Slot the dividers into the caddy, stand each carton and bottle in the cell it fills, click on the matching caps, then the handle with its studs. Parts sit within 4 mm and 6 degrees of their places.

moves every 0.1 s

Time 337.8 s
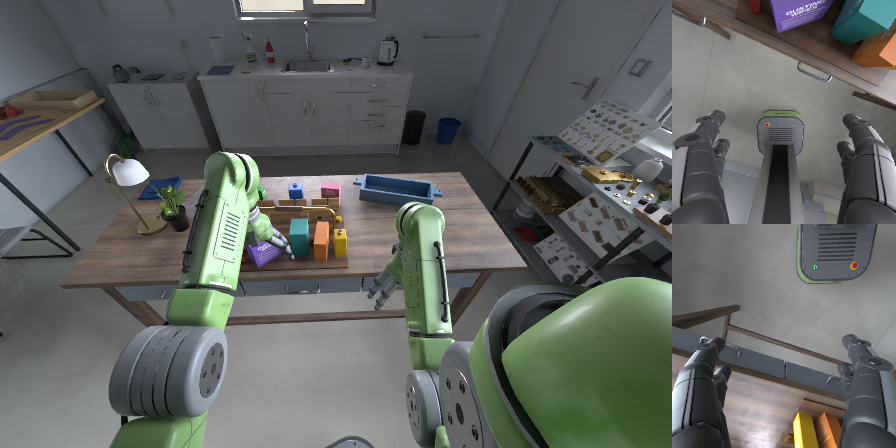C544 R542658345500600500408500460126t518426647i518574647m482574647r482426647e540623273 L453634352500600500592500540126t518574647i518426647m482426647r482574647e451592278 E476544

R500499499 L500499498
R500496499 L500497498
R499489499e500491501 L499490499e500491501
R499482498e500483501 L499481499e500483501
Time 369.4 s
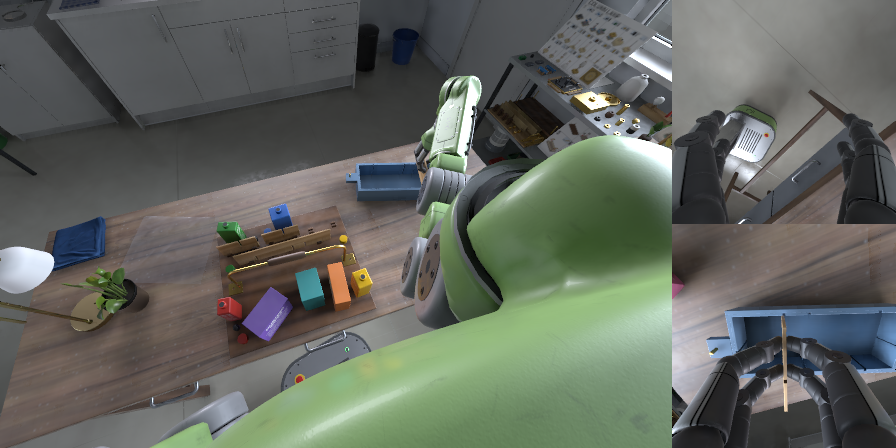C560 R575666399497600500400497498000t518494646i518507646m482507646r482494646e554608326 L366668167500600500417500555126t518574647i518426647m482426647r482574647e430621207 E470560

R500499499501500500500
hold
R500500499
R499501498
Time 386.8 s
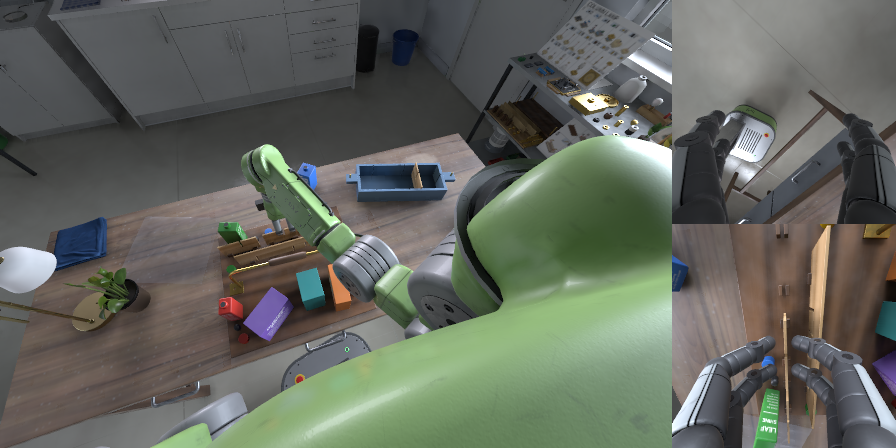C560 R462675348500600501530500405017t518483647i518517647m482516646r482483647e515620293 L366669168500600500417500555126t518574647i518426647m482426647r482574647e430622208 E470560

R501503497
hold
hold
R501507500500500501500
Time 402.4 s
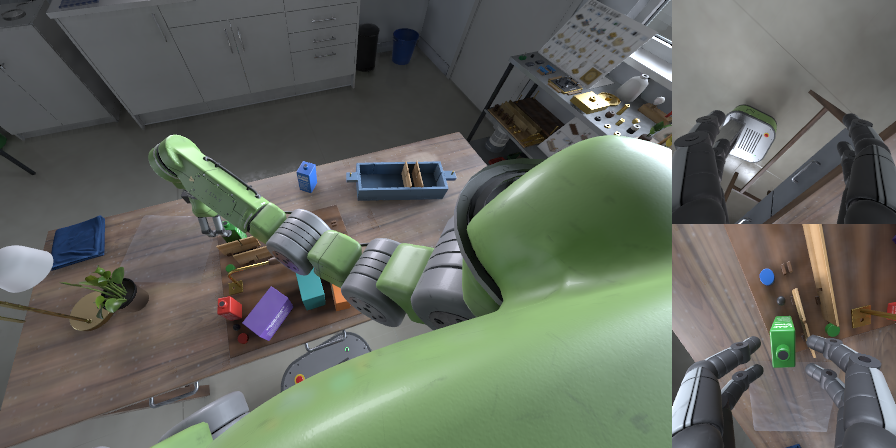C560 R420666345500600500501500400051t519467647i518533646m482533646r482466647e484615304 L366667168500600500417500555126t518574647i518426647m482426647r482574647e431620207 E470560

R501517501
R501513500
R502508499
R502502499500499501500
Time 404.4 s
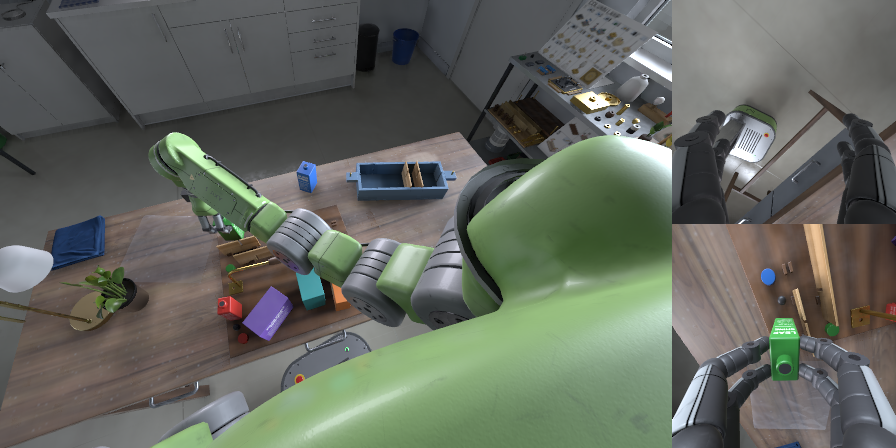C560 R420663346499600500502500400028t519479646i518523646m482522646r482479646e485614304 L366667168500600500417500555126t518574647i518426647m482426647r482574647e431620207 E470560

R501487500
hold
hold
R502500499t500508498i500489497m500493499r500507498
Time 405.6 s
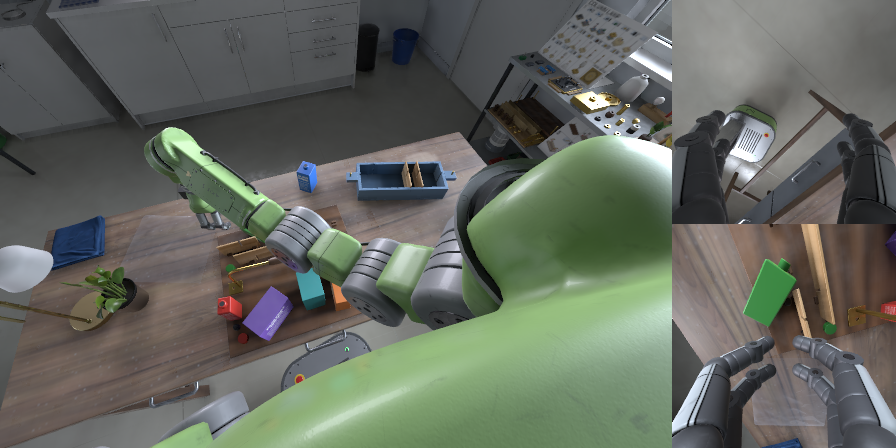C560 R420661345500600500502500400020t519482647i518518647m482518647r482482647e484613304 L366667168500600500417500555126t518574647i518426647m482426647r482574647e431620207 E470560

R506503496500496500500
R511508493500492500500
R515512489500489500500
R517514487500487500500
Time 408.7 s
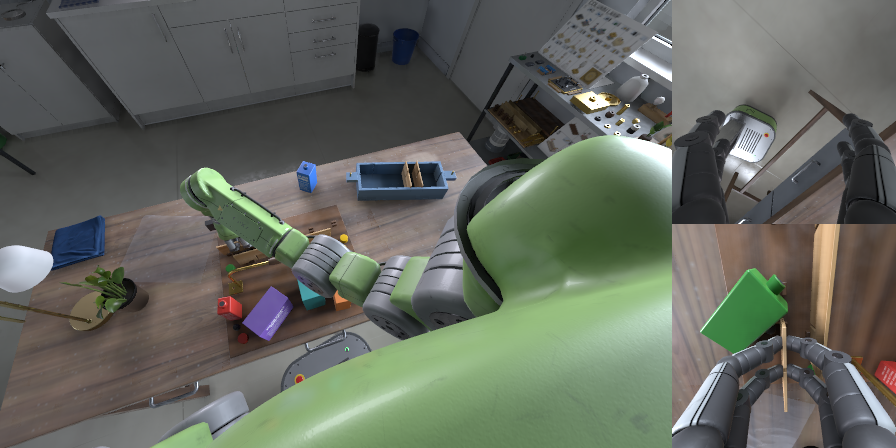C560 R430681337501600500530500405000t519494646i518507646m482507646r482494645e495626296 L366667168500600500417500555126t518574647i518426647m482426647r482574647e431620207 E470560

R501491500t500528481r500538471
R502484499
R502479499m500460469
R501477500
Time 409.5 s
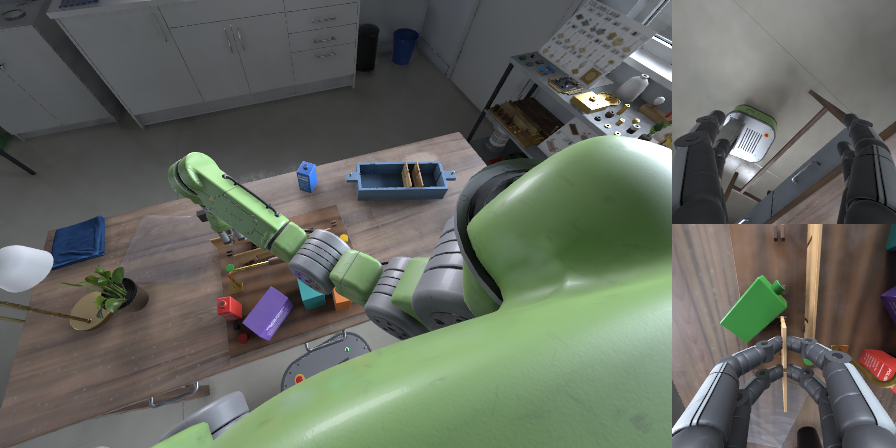C560 R430669337500600500530500405000t519494646i518507646m482507646r482494645e494622297 L366667168500600500417500555126t518574647i518426647m482426647r482574647e430620208 E470560

hold
R507489503500498500500
R515479508500496500500
R527478516499492500500
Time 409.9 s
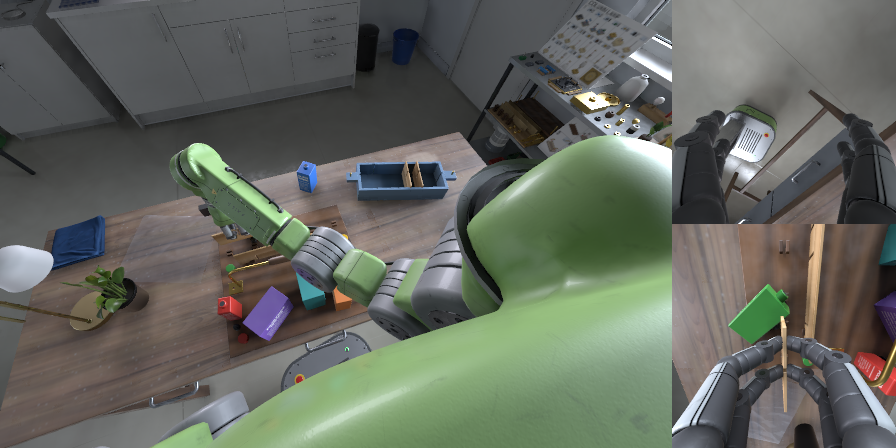C560 R434664340500600500534500406000t519494646i518507646m482507646r482494645e495620297 L366667168500600500417500555126t518574647i518426647m482426647r482574647e431620208 E470560

R537481523499487500500
R543485528499485499500
R545488529499485499500
R545490529500485499500
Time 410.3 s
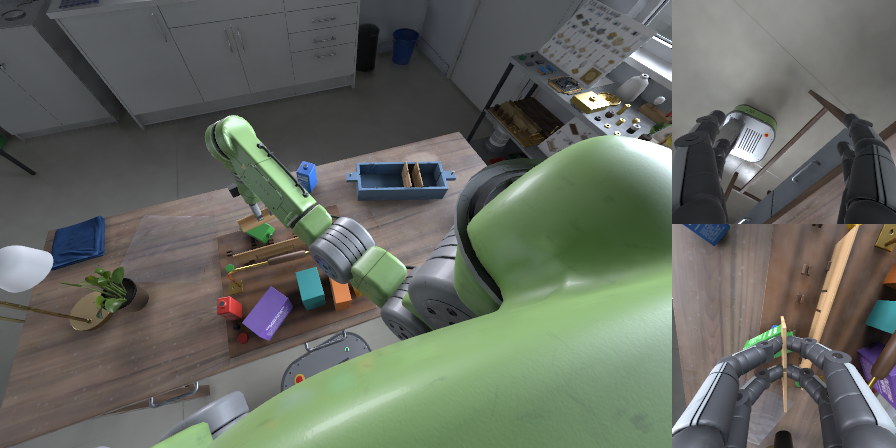C560 R452658351500600499554499416000t519494646i518507646m482507646r482494645e504616300 L366667168500600500417500555126t518574647i518426647m482426647r482574647e430620207 E470560

R545491529500485499500
R545492529500484499500
R545493528500484499500
R546495529500485498500
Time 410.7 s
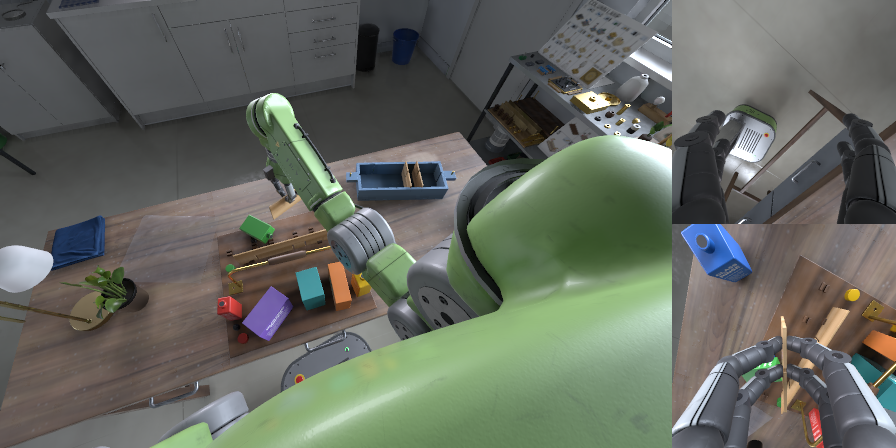C560 R471654364501600499572498430000t519494646i518507646m482507646r482494645e512613303 L366667168500600500417500555126t518574647i518426647m482426647r482574647e430620207 E470560

R546496529499485498500
R545497529500484499500
R546499529500484499500
R546501529500485499500
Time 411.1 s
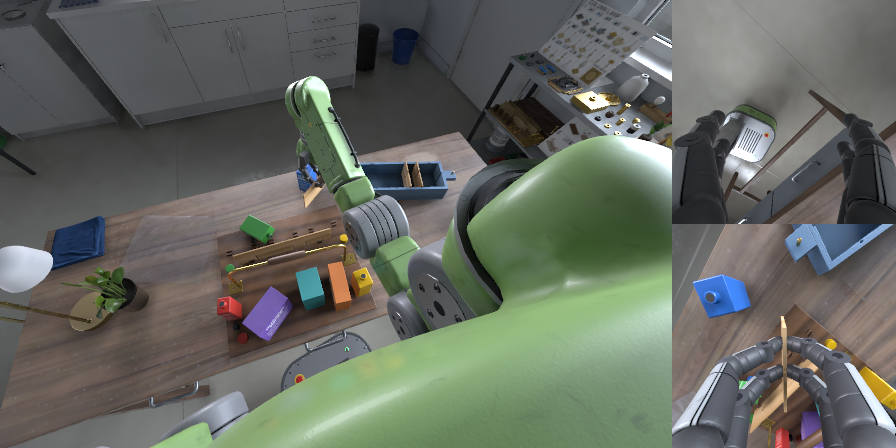C560 R490654377503600498586497449000t519494646i518507646m482507646r482494645e518609308 L366667168500600500417500555126t518574647i518426647m482426647r482574647e430620207 E470560

R545502529500485499500
R545504529501484499500
R545505529501484499500
R545506528501485499500
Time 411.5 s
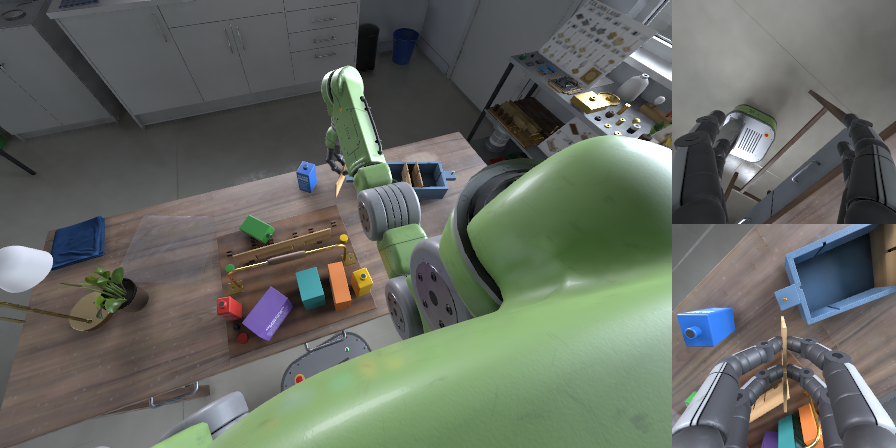C560 R509656389504600499595496470000t519494646i518507646m482507646r482494645e524606315 L366667168500600500417500555126t518574647i518426647m482426647r482574647e430620207 E470560

R544508528501485499500
R543510528501485499500
R543510527501486499500
R538510524501487499500
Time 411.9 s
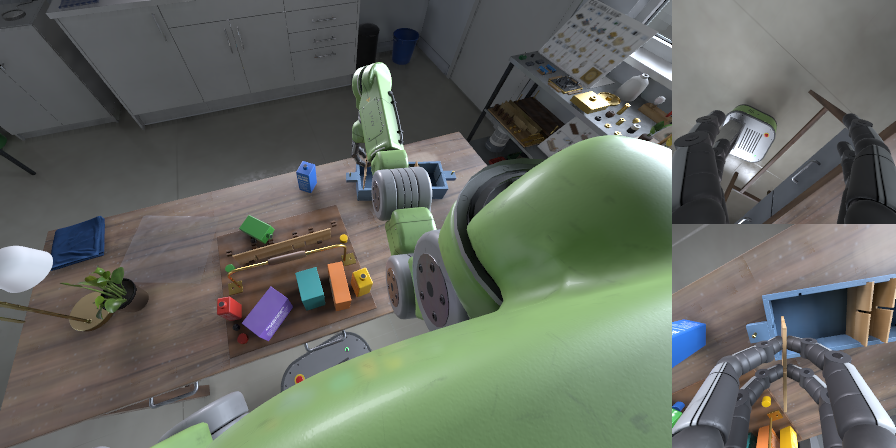C560 R528660401505600500599495491000t519494646i518507646m482507646r482494645e531604324 L366667167500600500417500555126t518574647i518426647m482426647r482574647e430620207 E470560

R532510520501489500500
R523511514501492500500
R514511508501495500500
R506506504501497499500
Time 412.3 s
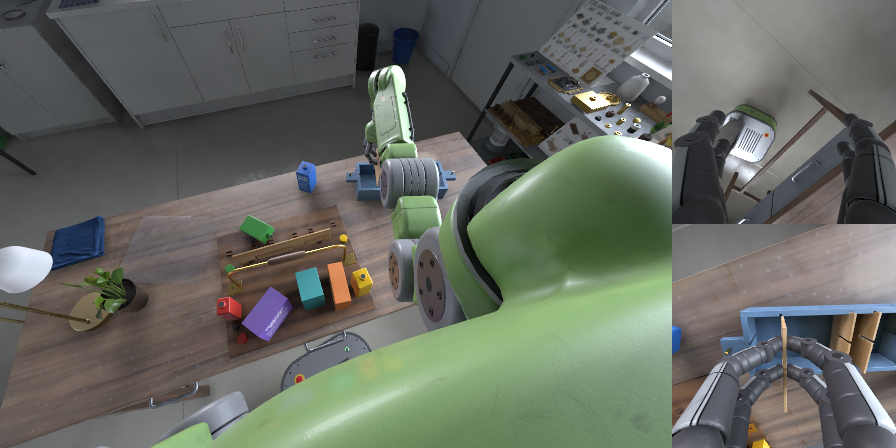C560 R536665407505600500600495503000t519494646i518507646m482507646r482494645e535604329 L366667167500600500417500555126t518574647i518426647m482426647r482574647e430620207 E470560

R502501501
R500500499501500500500
hold
hold
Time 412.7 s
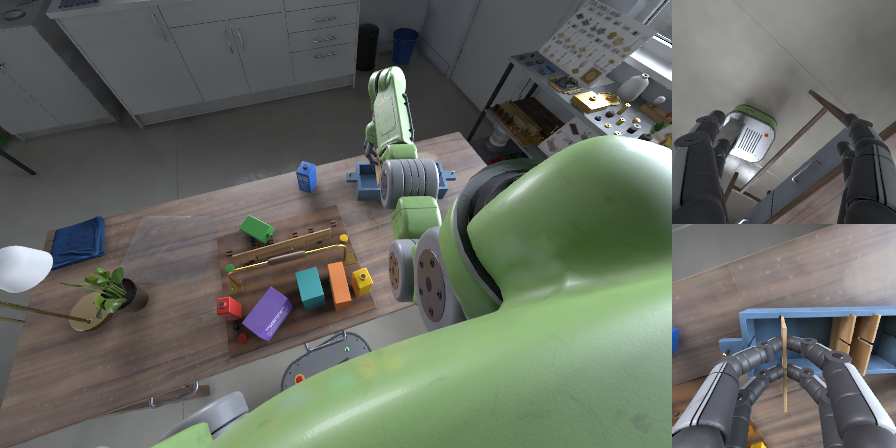C560 R536665407505600501600495503000t519494646i518507646m482507646r482494645e535604329 L366667167500600500417500555126t518574647i518426647m482426647r482574647e430620207 E470560

hold
Ri500459468r500538472
R500499499
R499499498
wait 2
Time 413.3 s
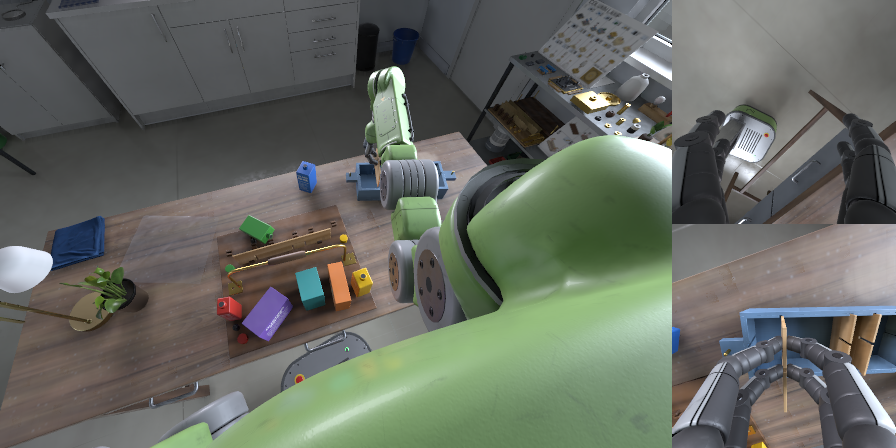C560 R536665407505600501600495503000t519494646i518507646m482507646r482494645e535604329 L366667167500600500417500555126t518574647i518426647m482426647r482574647e430620207 E470560

hold
R500501499
R500503499
R500503499
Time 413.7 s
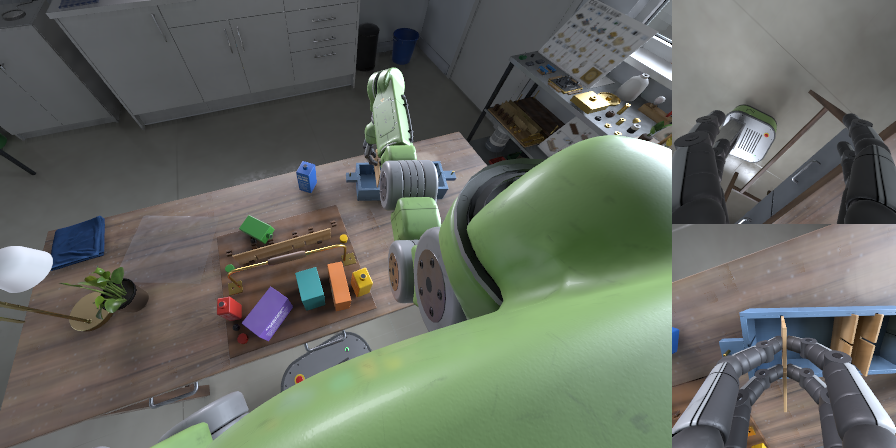C560 R536666407505600501600495503000t519494646i518507646m482507646r482494645e535605329 L366667167500600500417500555126t518574647i518426647m482426647r482574647e430620207 E470560

R500502499
R500502498
hold
R501500499
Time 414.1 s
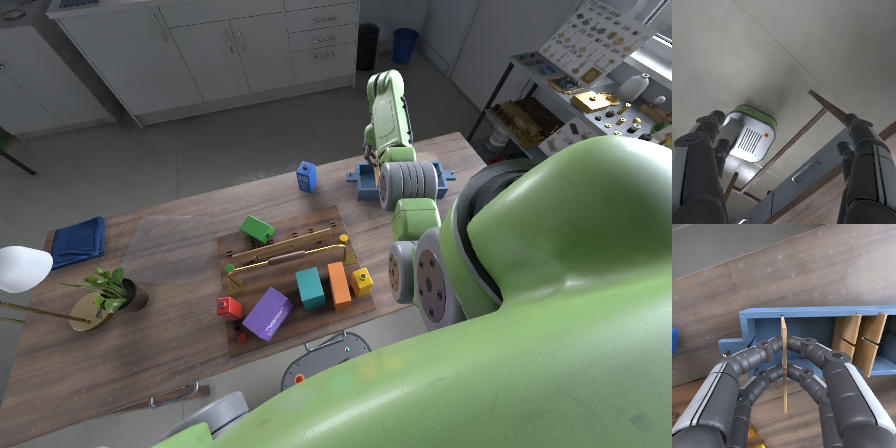C560 R536667406505600501600495503000t519494646i518507646m482507646r482494645e535605329 L366667167500600500417500555126t518574647i518426647m482426647r482574647e430620207 E470560

R502500500
hold
R500500500
R499500500
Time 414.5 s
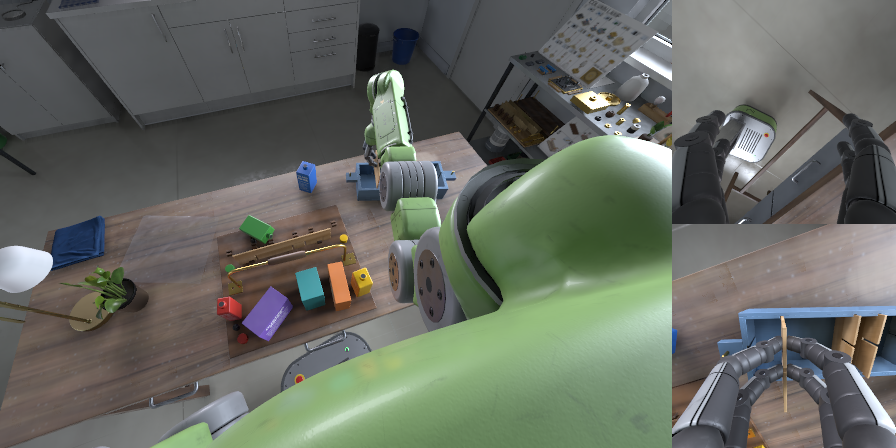C560 R536668407505600501600495503000t519494646i518507646m482507646r482494645e535605329 L366667167500600500417500555126t518574647i518426647m482426647r482574647e430620207 E470560

R499501499
R500501498
R501500498
R502500499
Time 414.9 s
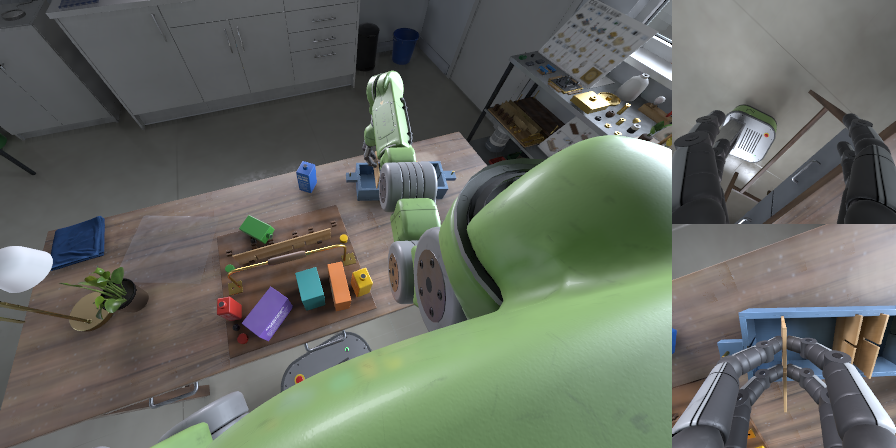C560 R536668406505600501600495503000t519494646i518507646m482507646r482494645e535606329 L366667167500600500417500555126t518574647i518426647m482426647r482574647e430620207 E470560

R501501499
hold
hold
R501500500
hold
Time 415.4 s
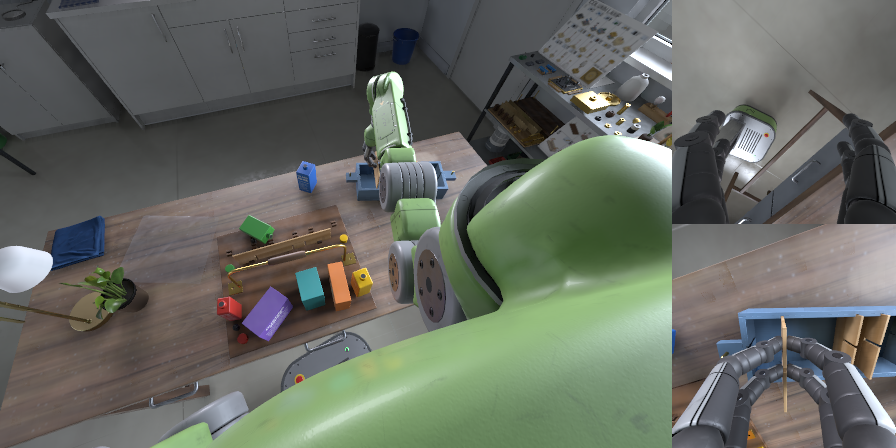C560 R536668407505600501600495503000t519494646i518507646m482507646r482494645e535606329 L366667167500600500417500555126t518574647i518426647m482426647r482574647e430620207 E470560

R501499499
R501500499
R501508499
R500516499
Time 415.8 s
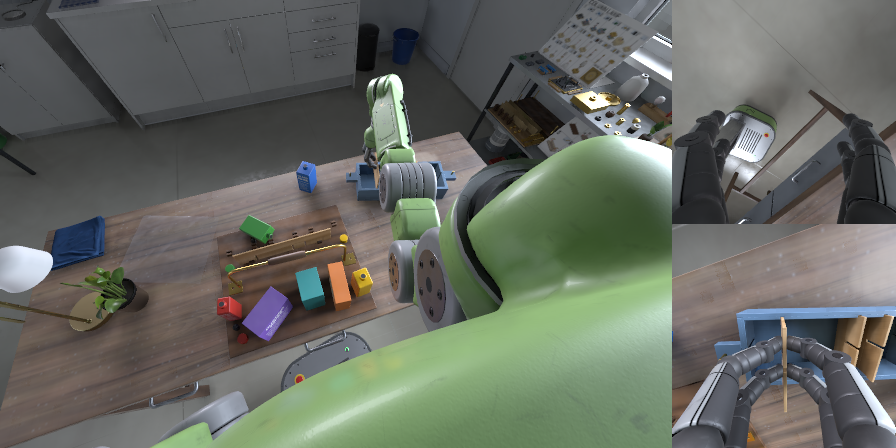C560 R536671407505600501600495503000t519494646i518507646m482507646r482494645e535606329 L366667167500600500417500555126t518574647i518426647m482426647r482574647e430620207 E470560

R500521499
R501521499
R501518499
R501514499
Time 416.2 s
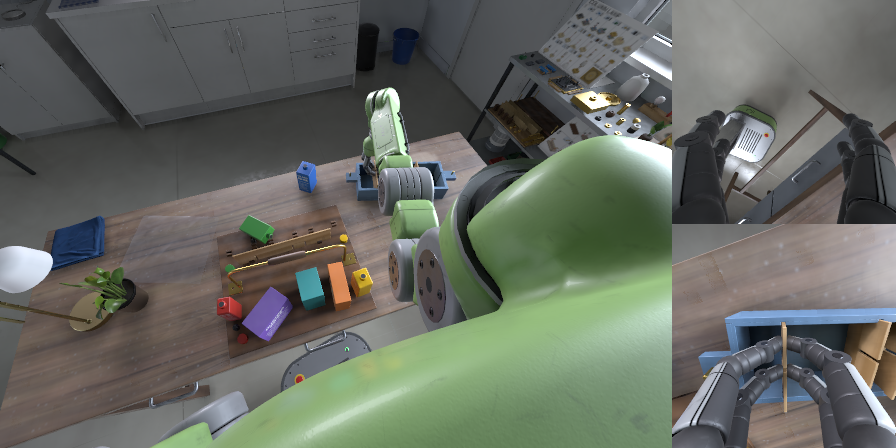C560 R536680406505600501600495503000t519494646i518507646m482507646r482494645e535610329 L366667167500600500417500555126t518574647i518426647m482426647r482574647e430620207 E470560

R500507499
R500502499
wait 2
Rt500522487i500467477m500468479r500530481
Rt500508496i500487494m500488494r500511495
Rt500499500i500500501m500501500r500500501
Rt500499500i500501500r500499500
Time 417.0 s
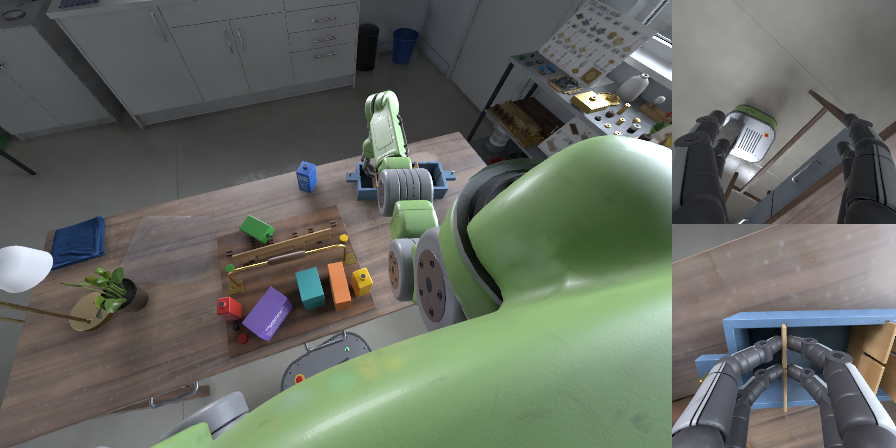C560 R536681407505600501600495503000t519493646i518508646m482508646r482492646e535611329 L366667167500600500417500555126t518574647i518426647m482426647r482574647e430620207 E470560

Rt500499500i500501500m500501500r500499500
Rt500498499i500501499m500501499r500499499
Rt500496499i500503499m500503499r500497499
Ri500503499m500503499r500497499
Rt500498500m500502500
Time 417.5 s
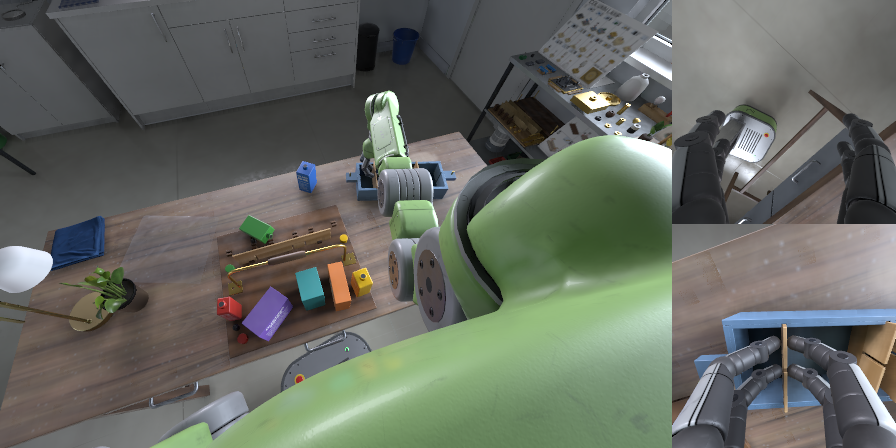C560 R536681407505600501600495503008t519488645i518512646m482511645r482489645e535611329 L366667167500600500417500555126t518574647i518426647m482426647r482574647e430620207 E470560

R501499499t500499501i500502501m500502501r500498501
Rt500499501r500498501
Rt500499501
hold
Rt500499500m500501500
hold
R501497499t500497500i500503500m500503500r500497500
R500487499t500495500i500505500m500505500r500494500
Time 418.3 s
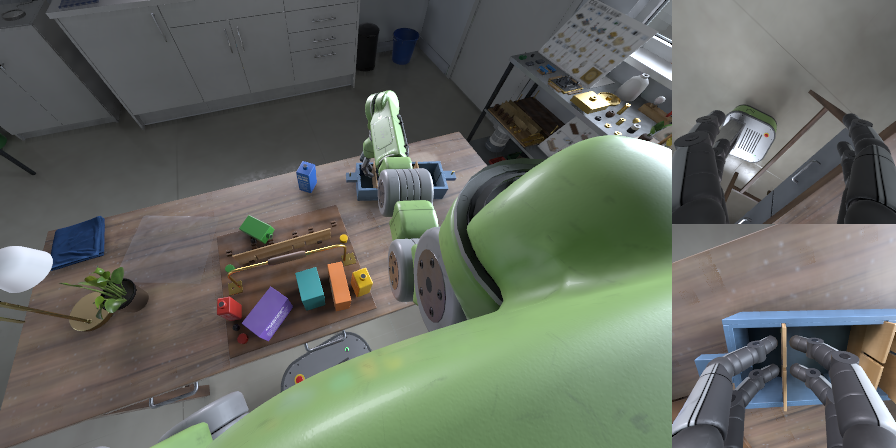C560 R536680406505600501600495503015t519485646i518515647m482515646r482485646e535611329 L366667167500600500417500555126t518574647i518426647m482426647r482574647e430620207 E470560

R498477497500501501500
R491476491500504501500
R483482482500509500500
R473490473500513500500
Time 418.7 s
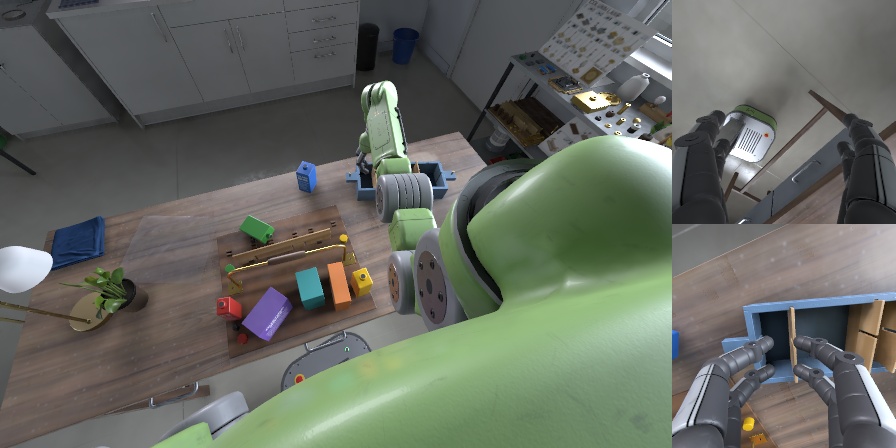C560 R530671402505600502600495494022t519481646i518519647m482519646r482481646e533610325 L366667167500600500417500555126t518574647i518426647m482426647r482574647e430620207 E470560

R467496467499516501500e488507474 Le500501500
R464499465499518501500
R463500464499518501500
R463501464499518501500
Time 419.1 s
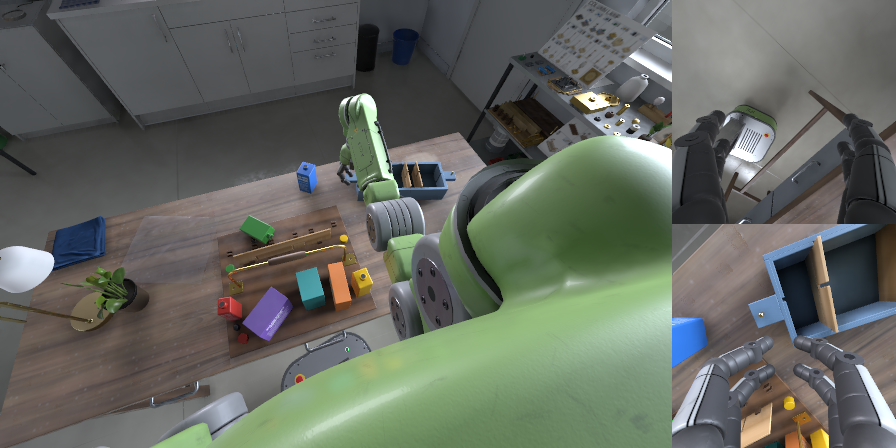C560 R515671387504600501595497469022t519481646i518519647m482519646r482481646e529615313 L366668168500600500417500555126t518574647i518426647m482426647r482574647e430621207 E470560

R463501464499519501500
R463501464499519501500
R463501464499518501500
R463500464499518501500
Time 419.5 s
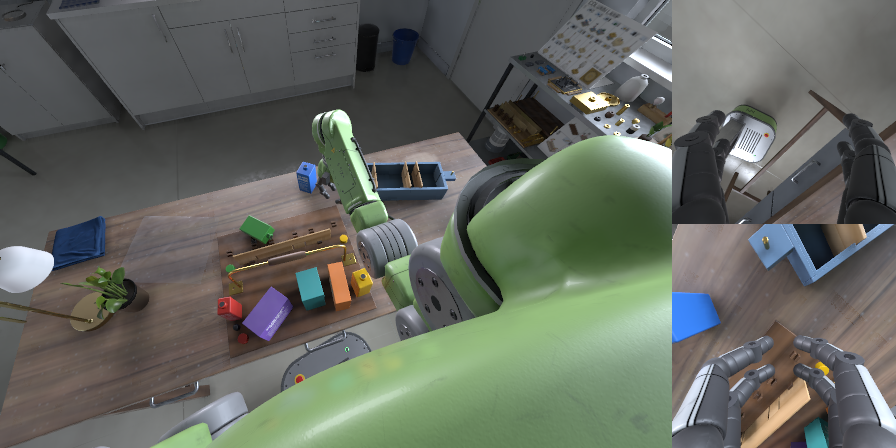C560 R498672372503600500583497444022t519481646i518519647m482519646r482481646e525619302 L366668168500600500417500555126t518574647i518426647m482426647r482574647e430621207 E470560

R464500464500518501500
R464500464500518501500
R464500464499518502500
R464500464499518502500
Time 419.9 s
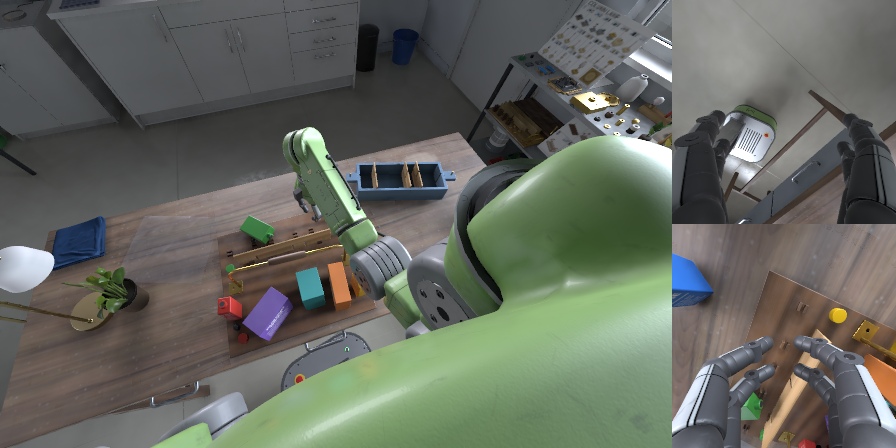C560 R482671357501600500565499424022t519481646i518519647m482519646r482481646e522623294 L366668168500600500417500555126t518574647i518426647m482426647r482574647e430621207 E470560

R464500464500518501500
R464500465500518501500
R466500466500517501500
R470500470500515501500
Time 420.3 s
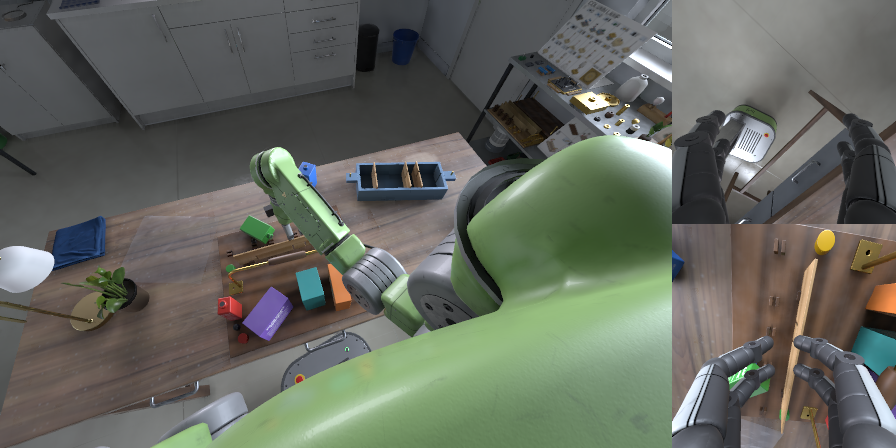C560 R467672342501600500543500410022t519481646i518519647m482519646r482481646e519626289 L366668168500600500417500555126t518574647i518426647m482426647r482574647e430621208 E470560

R474501474499513501500
R482503482499510501500
R489506488500506501500
R495505494500503501500
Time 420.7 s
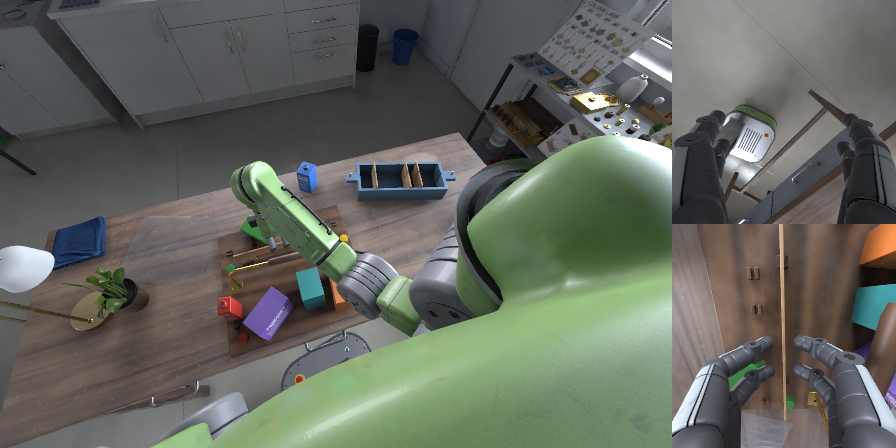C560 R459673335501600500531500405022t519481646i518519647m482519646r482481646e516628287 L366668168500600500417500555126t518574647i518426647m482426647r482574647e430621208 E470560

hold
hold
hold
hold
hold
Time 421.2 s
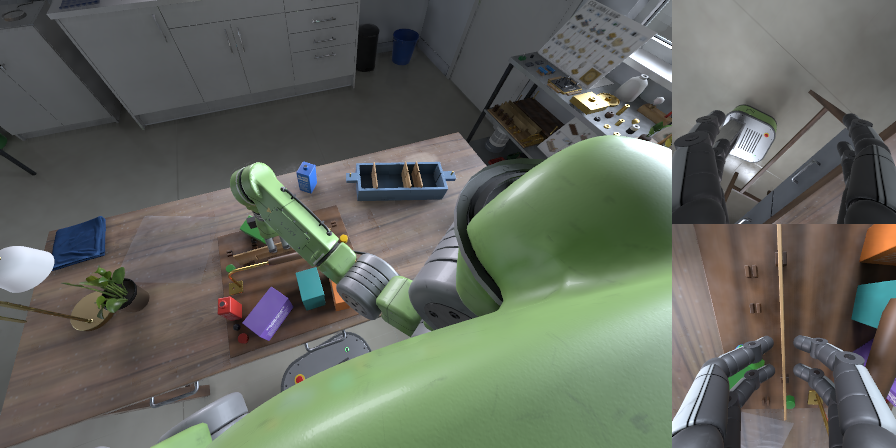C560 R459674335500600500530500405022t519481646i518519647m482519646r482481646e516629287 L366668168500600500417500555126t518574647i518426647m482426647r482574647e430621207 E470560

R502499500
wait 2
R502500500
hold
R501501500
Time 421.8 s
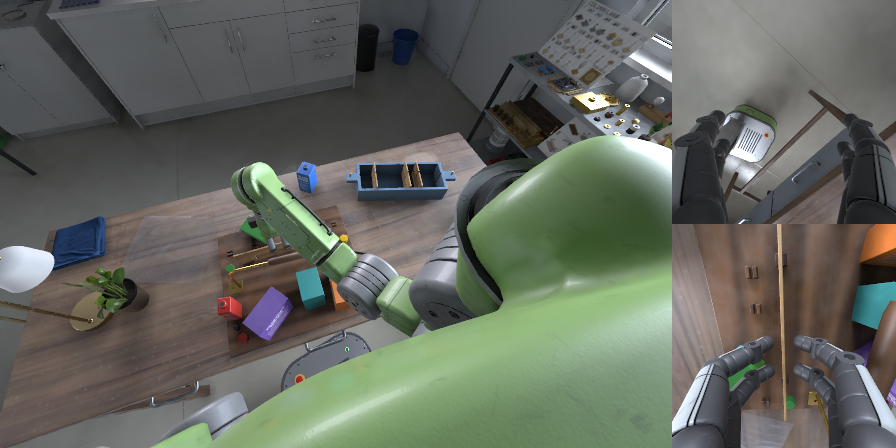C560 R459674335500600500530500405022t519481646i518519647m482519646r482481646e516629287 L366668168500600500417500555126t518574647i518426647m482426647r482574647e430621207 E470560

R501508500
R500515500
R501517500
R501514500
